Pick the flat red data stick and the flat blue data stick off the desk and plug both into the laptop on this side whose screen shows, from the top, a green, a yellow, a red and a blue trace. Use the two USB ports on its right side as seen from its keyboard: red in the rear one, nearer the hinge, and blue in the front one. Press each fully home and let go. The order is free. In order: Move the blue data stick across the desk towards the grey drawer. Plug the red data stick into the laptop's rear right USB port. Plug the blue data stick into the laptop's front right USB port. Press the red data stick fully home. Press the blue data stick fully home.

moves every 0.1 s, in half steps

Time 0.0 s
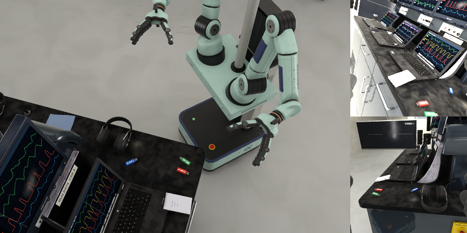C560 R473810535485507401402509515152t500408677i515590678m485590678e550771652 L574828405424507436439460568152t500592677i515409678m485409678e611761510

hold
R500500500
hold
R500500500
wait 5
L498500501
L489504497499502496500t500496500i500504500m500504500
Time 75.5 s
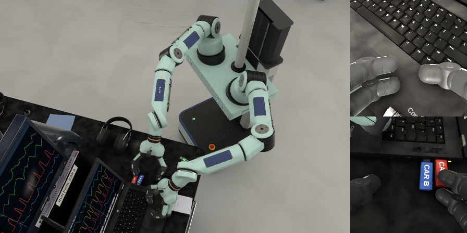C560 R467884393481575436404500529081t500448677i515550678m485552679e496830525 L474884353444576468452502588025t500524658i515477660m485477659e593828413

R515506525m500499499e483454530
R524504510 L502530499
R529506494m500499499
R523504485
R512502484 Lm500495506
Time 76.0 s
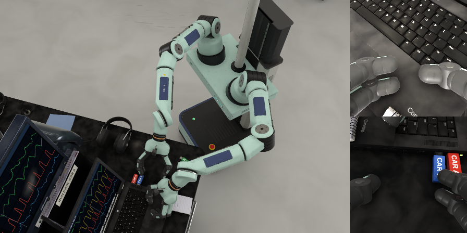C560 R474885395481574436404500528080t500448677i515550678m485551678e496824527 L474884354444576468452502588025t500524658i515477660m485477660e593828413

R502502485
R498504486
R496500487
R497500488
R497502490 L500530500
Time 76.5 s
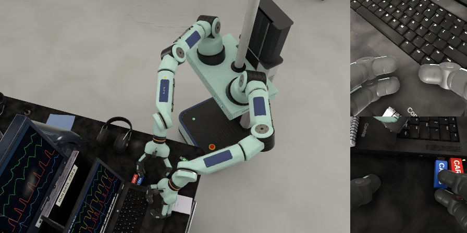C560 R473885392481575436404500528080t500448677i515550678m485550678e498828525 L474884354444576468452502588025t500524658i515477660m485477660e593828413

R497498488 Lm500495506
R496498487
R496500487
R494502485
R493502483m500503501
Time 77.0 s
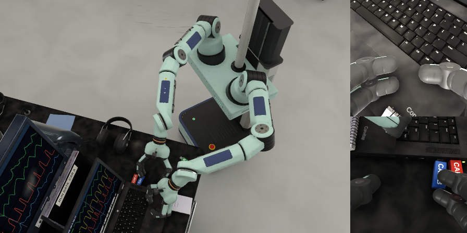C560 R473884391481575437404500530078t500448677i515550678m485547677e500830523 L474883354444576468452502588025t500524658i515477660m485476660e593828413

Rm500505502
R493502483m500506502
Rm500506502
Rm500506502
Lm500496505
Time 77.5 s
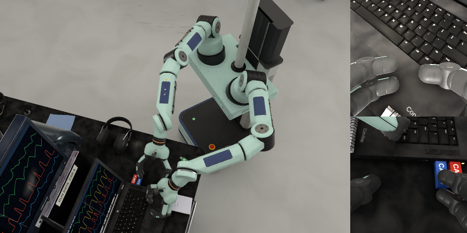C560 R473884391480575437405500530081t500448677i515550678m485553678e501832521 L474883354444576468452502588025t500524658i515477660m485476660e593828413

Rm500501501
Rm500500501
R498504494 Lm500497505
R502504506m500499501
R503502520 L501520498
R507498531m500498499 L501500498m500496505
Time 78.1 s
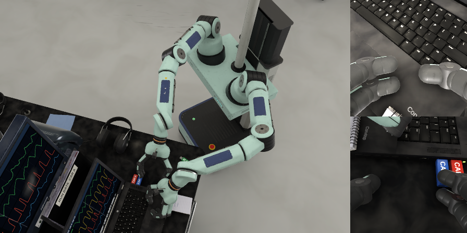C560 R474884392481574436404500529081t500448677i515550678m485553679e498827524 L474883354444577468452502588025t500524658i515477660m485477660e593827413

R510486543m500498499 L504474501
R515472554 L507450504
R515456560 L518428514m500501498
R514448556 L529418523m500503496
R513450546 L544422529m500503496
